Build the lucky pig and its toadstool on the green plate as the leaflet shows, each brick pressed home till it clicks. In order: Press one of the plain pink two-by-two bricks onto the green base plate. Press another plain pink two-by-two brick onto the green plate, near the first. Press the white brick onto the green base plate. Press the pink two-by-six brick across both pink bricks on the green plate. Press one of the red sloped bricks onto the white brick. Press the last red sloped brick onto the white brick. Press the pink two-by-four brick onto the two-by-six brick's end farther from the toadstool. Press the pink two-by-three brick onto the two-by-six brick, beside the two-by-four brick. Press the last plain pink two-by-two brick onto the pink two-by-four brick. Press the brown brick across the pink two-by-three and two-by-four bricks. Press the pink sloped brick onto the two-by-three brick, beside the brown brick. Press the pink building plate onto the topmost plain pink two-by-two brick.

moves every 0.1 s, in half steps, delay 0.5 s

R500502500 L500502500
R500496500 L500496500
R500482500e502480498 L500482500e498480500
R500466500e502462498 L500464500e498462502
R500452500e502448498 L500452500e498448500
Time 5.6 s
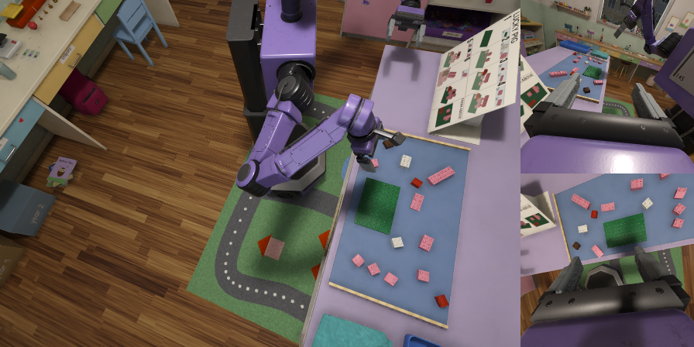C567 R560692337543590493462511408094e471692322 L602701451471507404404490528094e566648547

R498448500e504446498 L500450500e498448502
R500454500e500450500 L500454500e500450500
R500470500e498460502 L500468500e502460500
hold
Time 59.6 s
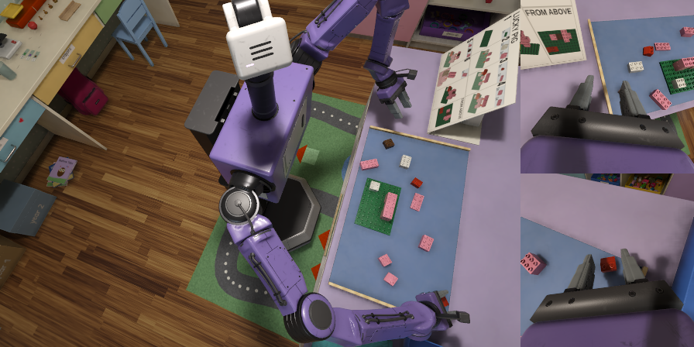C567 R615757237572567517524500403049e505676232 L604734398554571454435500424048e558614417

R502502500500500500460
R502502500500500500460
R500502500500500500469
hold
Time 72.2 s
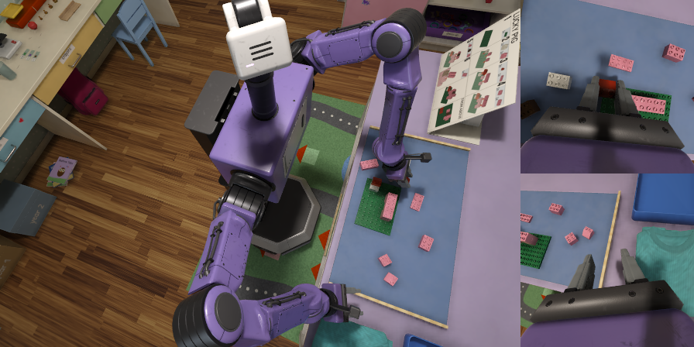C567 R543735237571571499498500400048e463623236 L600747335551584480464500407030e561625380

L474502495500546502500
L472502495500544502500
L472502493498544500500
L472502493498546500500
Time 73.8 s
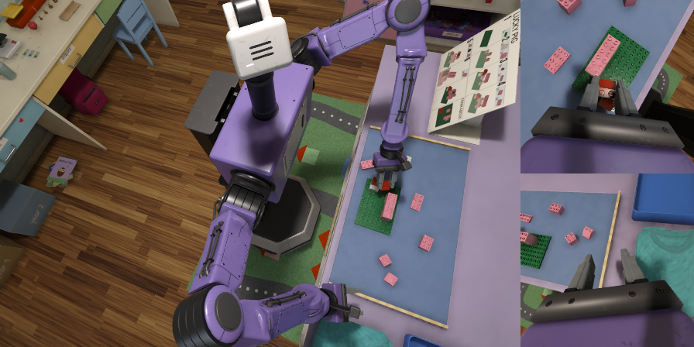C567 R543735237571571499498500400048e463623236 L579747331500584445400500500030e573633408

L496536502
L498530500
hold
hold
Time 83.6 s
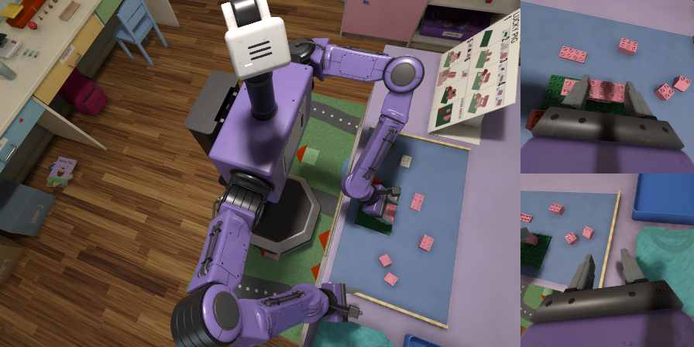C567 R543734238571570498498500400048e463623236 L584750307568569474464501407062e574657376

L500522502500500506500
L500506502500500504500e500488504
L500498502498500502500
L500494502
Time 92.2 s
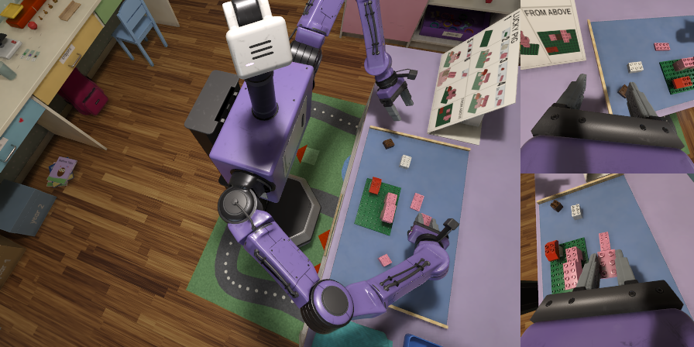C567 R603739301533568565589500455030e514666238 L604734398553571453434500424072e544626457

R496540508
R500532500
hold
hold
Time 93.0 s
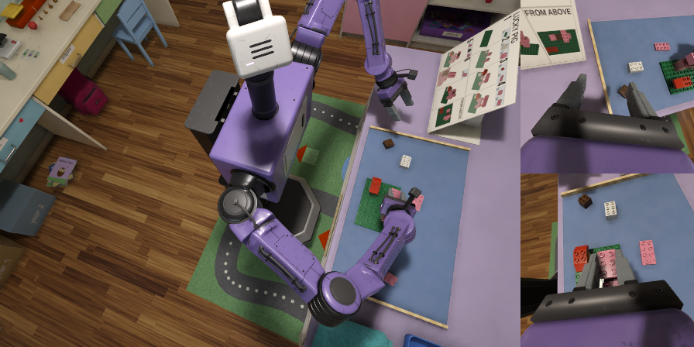C567 R588748324527568568593500464030e518667242 L604734398553571454434500424072e544625457

R496504490
R496506492
R498508496
R500510500
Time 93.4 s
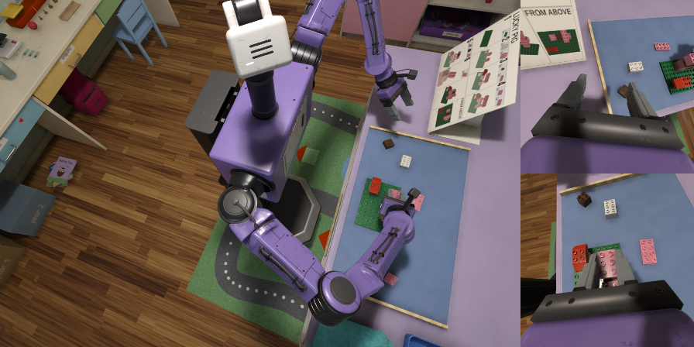C567 R588749324527568568593500464030e518668242 L604734398553571453434500424072e544625457

R500512500
R500514500
R500516500500500502500
R500520500
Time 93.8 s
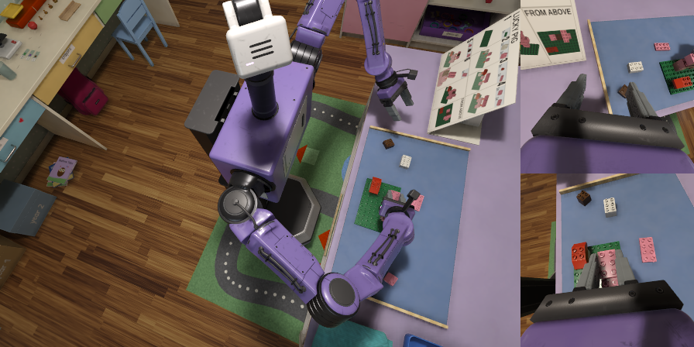C567 R587749323527568568593500464030e517668241 L604734398553571453434500424072e544625457

R500526500498500504500
R500530500496500504500
R500534500
R500530500496500504500
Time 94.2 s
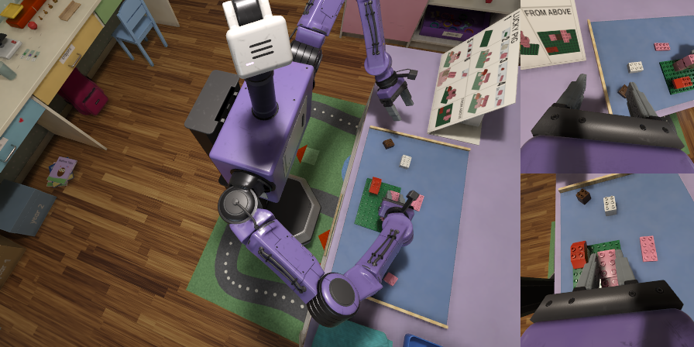C567 R587751323527568568593500464030e517669241 L604734398553571453434500424072e544625457

hold
hold
R500516500498500502500
R500504500500500500518
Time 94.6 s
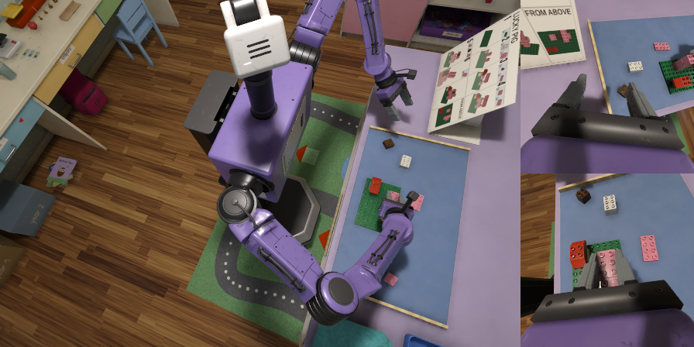C567 R587752323526568568593500464030e518670242 L603734398554571453434500425072e544625457

R500502500
hold
hold
R498496500
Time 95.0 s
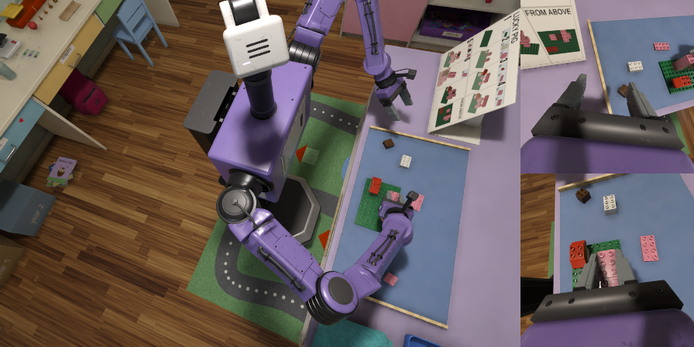C567 R587752323527568568593500464030e518670242 L603734398554570453434500425072e544625457

R500478500e494486494
R500456494500502500500
R495444468500512500500
R487444438500524500500
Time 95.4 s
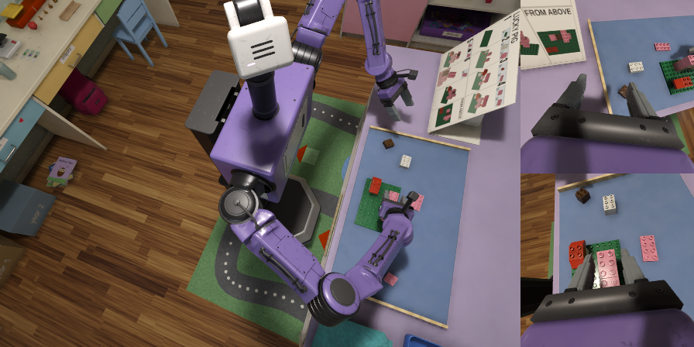C567 R588752323526568568593500464048e518670242 L604735398553571454434500424072e544625457

R482464412500536500500
R480482400500540500500
R480498394500542500500
R482502394500542500500
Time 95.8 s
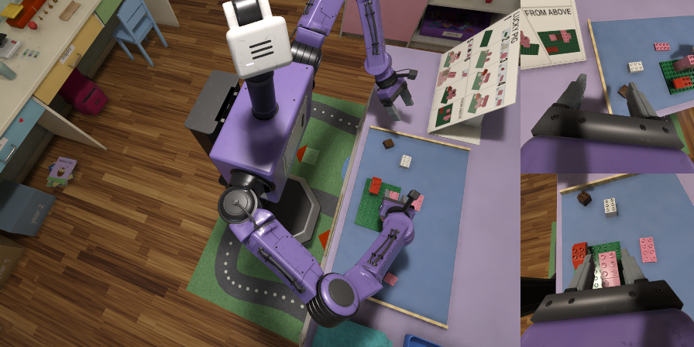C567 R587749323526568568593500464048e517667241 L604734398553571453434500424072e543626457

R482504394500544500500
R480504394500544502500
R480510394500544502500
R480524396500542500500
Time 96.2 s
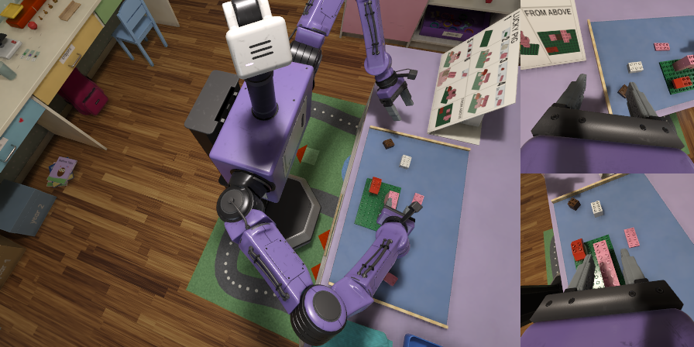C567 R585740309540568562584500446048e507656234 L604734398553571453434500425072e543626457

R484554408500536500500
R486580424498530500500e496534490
R491584452498520502500
R495566478
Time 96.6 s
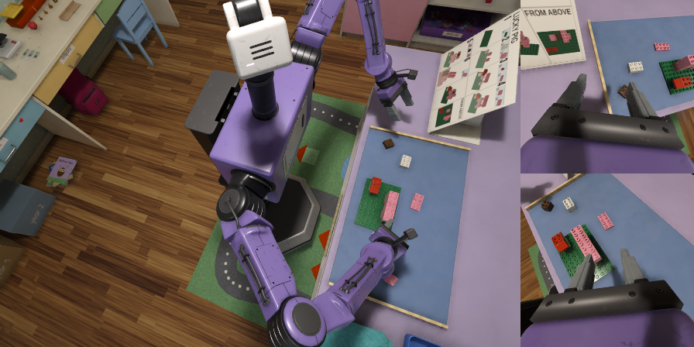C567 R582740292553568551569500428048e496649230 L604734398553571453434500425072e543626457

R500538494
hold
hold
hold
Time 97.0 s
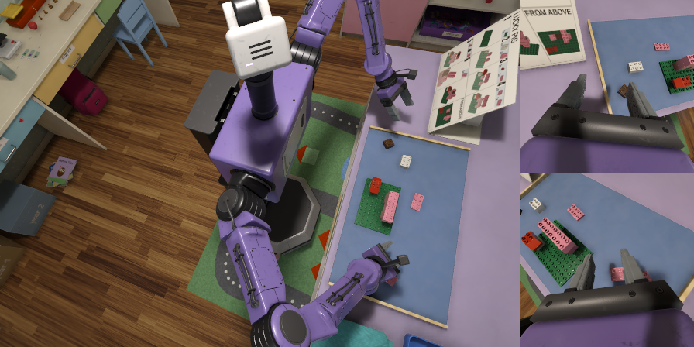C567 R578747273565568535547500412048e490651227 L604734398553571453434500425072e543626457

hold
R500520502
R498538502
R498542500
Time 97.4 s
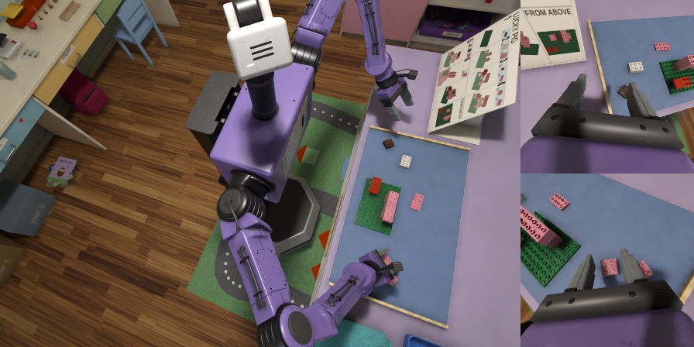C567 R578756270566569532543500410048e492656226 L604734398553571453434500424072e543626457

R500532498
R500518500
hold
hold
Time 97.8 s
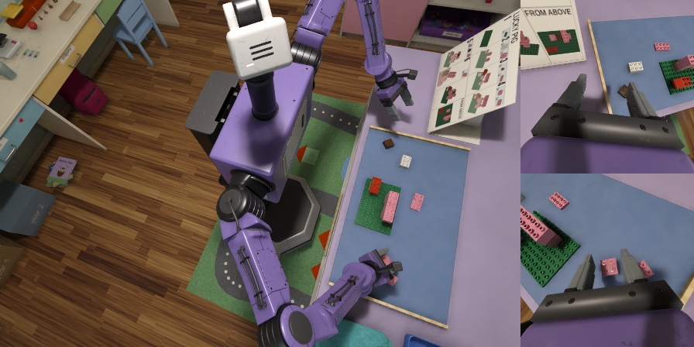C567 R577758270566569532543500410048e493657226 L604734398553571453434500424072e543626457

R500502500500500500460
R500502500500500500460
R500502498500500500466
hold
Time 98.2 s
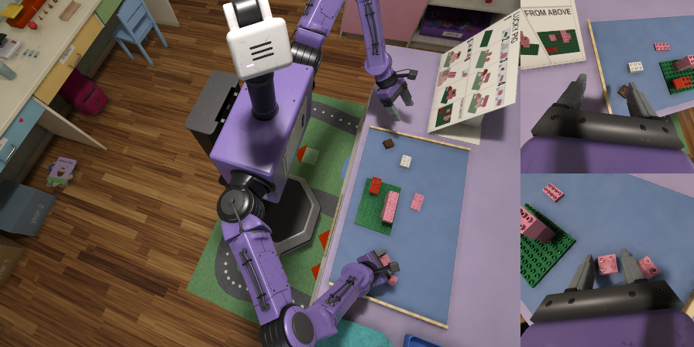C567 R577763270566569532543500410048e493662226 L604734398553571454434500424072e543626457

R500498500
R500480500
R500454502
R502424506500504500500
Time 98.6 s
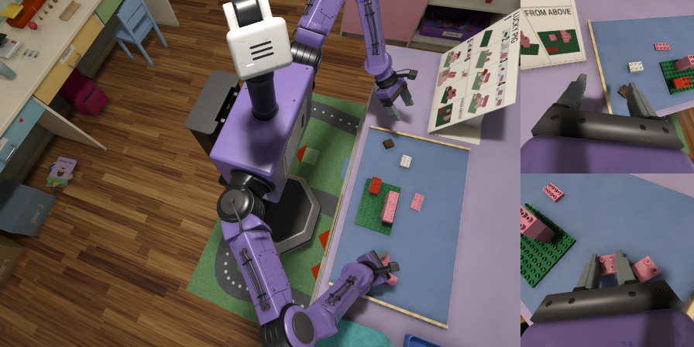C567 R577763270566569532543500410030e493662226 L604734398553571454434500424072e543626457

R502404514500508500500
R505398530500516500500
R509410544500526500500e542372573
R511440554500534500500e568388596
R513470558500538500500
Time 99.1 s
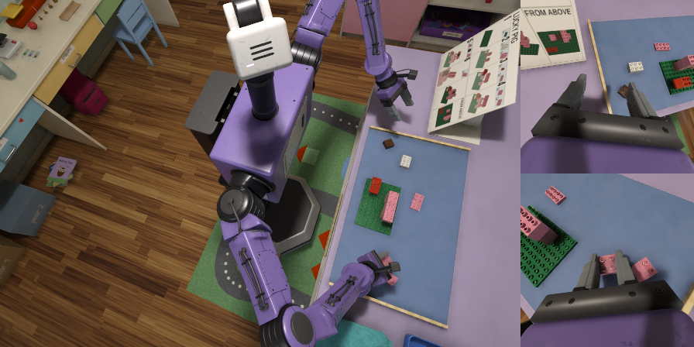C567 R577761270566569532543500410030e493659226 L604734398553571454434500424072e543626457

R513492562500540500500
R511500562500542500500
R509502564498542500500
R509502564498540500500
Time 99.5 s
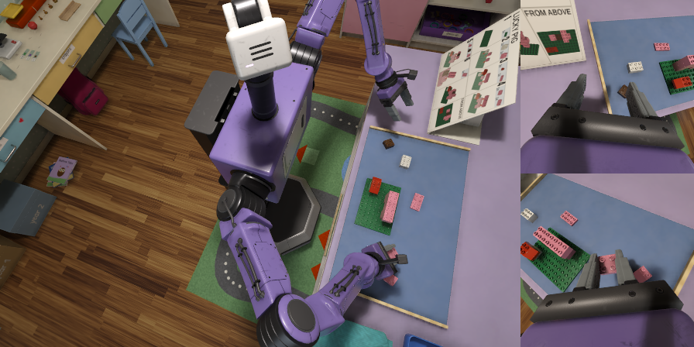C567 R578741274568568526535500406030e495639233 L604734398553571454434500424072e543626457

R508504566500540500500e553486615
R511504564500540500500
R509510564500540500500
R509516562500540500500
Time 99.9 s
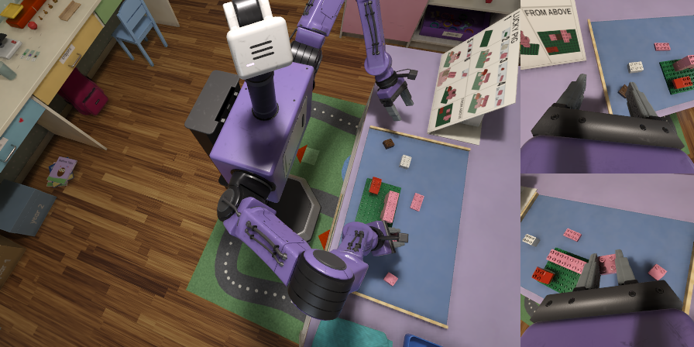C567 R581737285573568508511501401030e510627252 L604734398553571454434500424072e543626456

R505526548500530500500
R503532532500520500500
R502532514
R500526504
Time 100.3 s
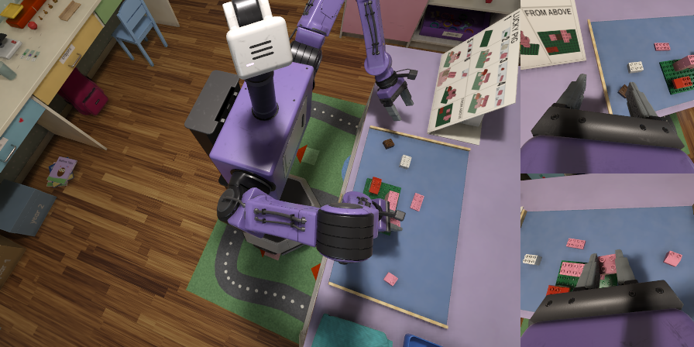C567 R582737297572568489485500401030e521625273 L604734398553571454434500424072e543625456

R500516500
hold
R500504500
hold
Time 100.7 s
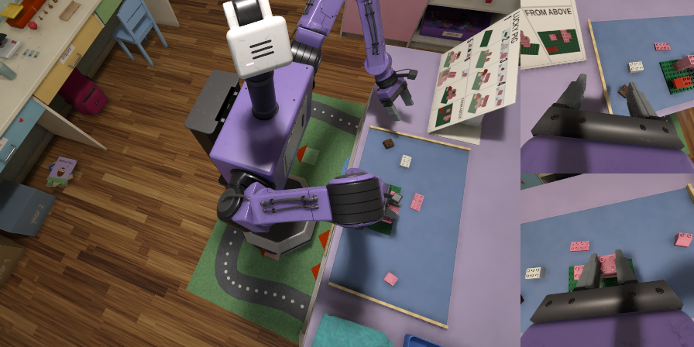C567 R584741307569568474465500406030e527630286 L604734398553571454434500424072e543625457

hold
R500506498
R500508498
R500512498
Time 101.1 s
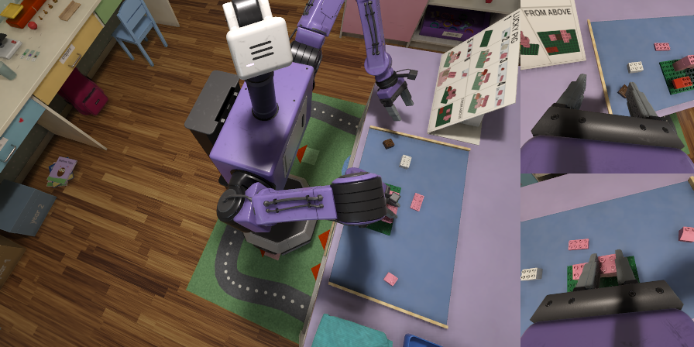C567 R584744307568568474464500407030e529633288 L604734398553571454434500424072e543626457

R500514500500500502500
R500516500e502504506
R500516500502500502500
R502520500502500504500
